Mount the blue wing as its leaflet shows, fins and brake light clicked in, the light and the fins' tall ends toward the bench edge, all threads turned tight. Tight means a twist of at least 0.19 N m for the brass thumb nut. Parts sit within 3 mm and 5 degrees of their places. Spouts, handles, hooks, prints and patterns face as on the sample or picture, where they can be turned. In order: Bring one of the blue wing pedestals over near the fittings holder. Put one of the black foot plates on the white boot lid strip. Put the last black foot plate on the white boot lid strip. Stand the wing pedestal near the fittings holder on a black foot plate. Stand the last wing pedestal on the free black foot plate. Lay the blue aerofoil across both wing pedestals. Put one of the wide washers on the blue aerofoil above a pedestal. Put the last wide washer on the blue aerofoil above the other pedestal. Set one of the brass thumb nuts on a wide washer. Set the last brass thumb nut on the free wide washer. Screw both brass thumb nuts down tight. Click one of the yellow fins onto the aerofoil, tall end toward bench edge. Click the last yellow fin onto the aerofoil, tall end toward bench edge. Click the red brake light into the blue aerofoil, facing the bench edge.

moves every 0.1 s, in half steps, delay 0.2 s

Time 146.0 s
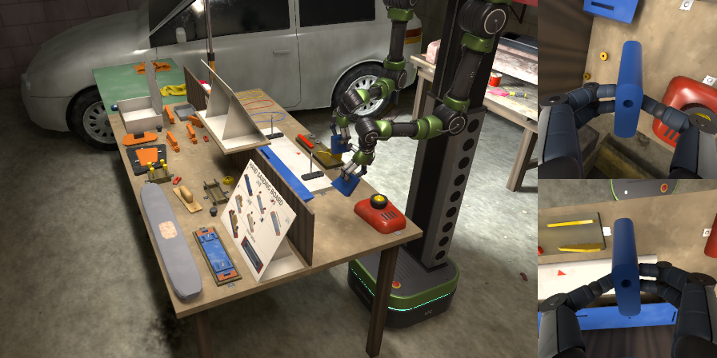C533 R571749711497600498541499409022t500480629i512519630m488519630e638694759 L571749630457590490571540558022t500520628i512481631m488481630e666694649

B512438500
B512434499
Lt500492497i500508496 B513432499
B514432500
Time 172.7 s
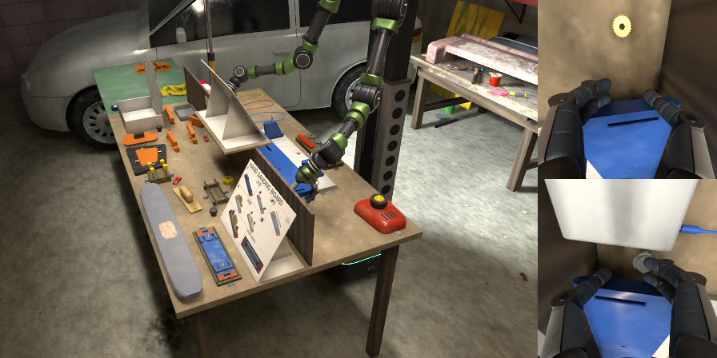C533 R438769827491598484582517554044t500469646i512530647m488530647e541694839 L527769631482598504405483474043t500531645i512470646m488470647e598692702

R559432524 L533430551
R547456516 L526452544
R531474505t500496500 L514472534
hold
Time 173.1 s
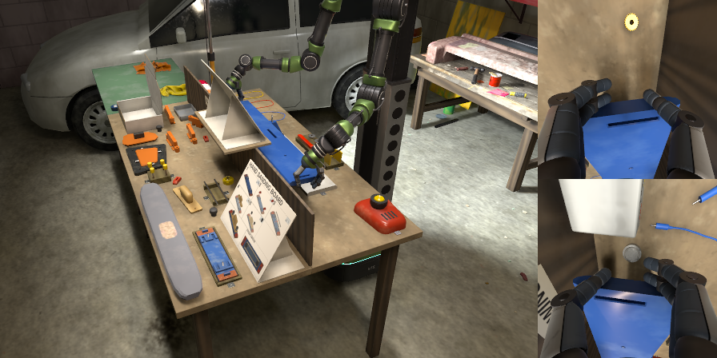C533 R446756833491598484583516554044t500469646i512530647m488530647e550697839 L533756635482598504405483475043t500531646i512470646m488470647e604696711

hold
hold
Lt500505500
hold
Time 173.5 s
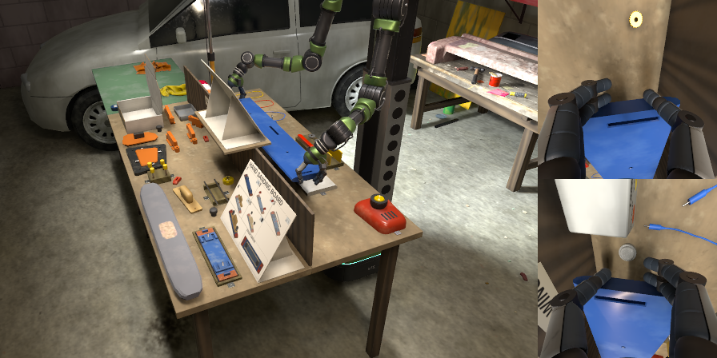C533 R447754835491598484583516553044t500469646i512530647m488530647e553698840 L534754637482598504405484475043t500531646i512470646m488470647e606697713

hold
R525496492 L510496523
R547494502500496498500 L532496533502506500500
R575494513t500496500 L560496544502506498500
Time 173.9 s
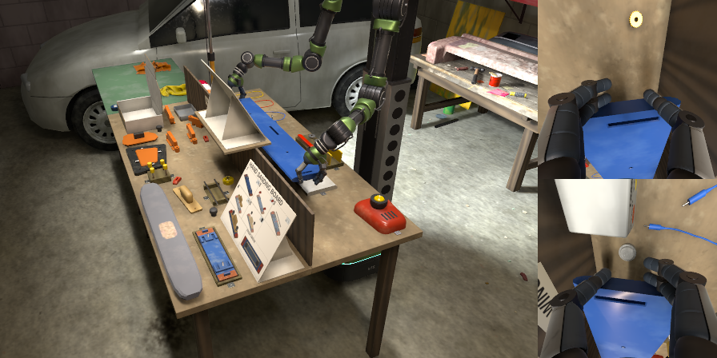C533 R447754835491598484583516553044t500469646i512530647m488530647e553698840 L534754637482598504405484475044t500531645i512470646m488470647e606697713

R600494525499496496500 L585496556t500504500m500500499
R615492533499494496500 L600494564503506495500
R622492536501494494500 L609494566
R611498532t500496500m500499499 L598498562503506495500
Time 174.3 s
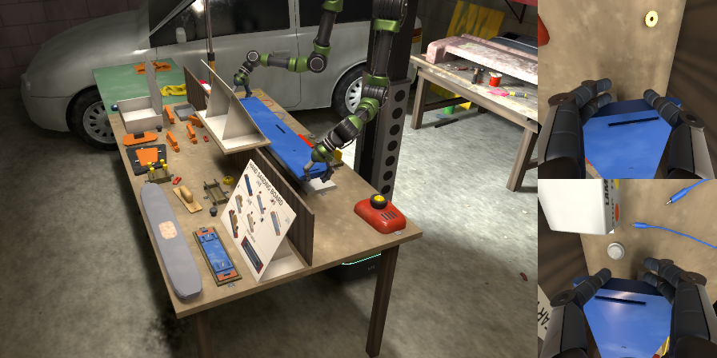C533 R457754839492598485583515553044t500469646i512530647m488530647e560700839 L544754641483598504404485475044t500531645i512470646m488470647e610699719

R591506523 L578506553
R565508511 L550510542504506497500
R540506499
hold
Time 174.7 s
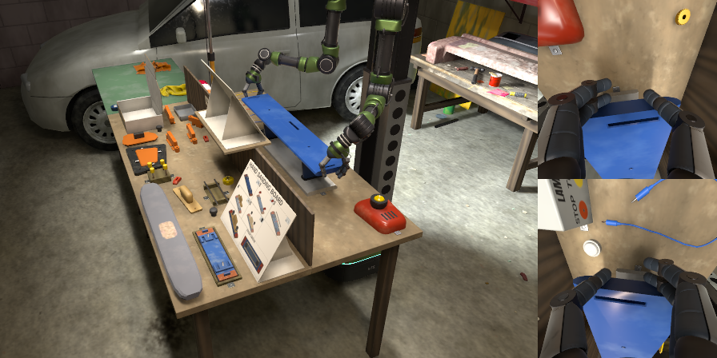C533 R473754846494599485584513553044t500469645i512530647m488530646e572701837 L560754648485599505404486475044t500531645i512470646m488470646e617701729

hold
hold
L499498518
R512502488 L499500518t500504501m500500501
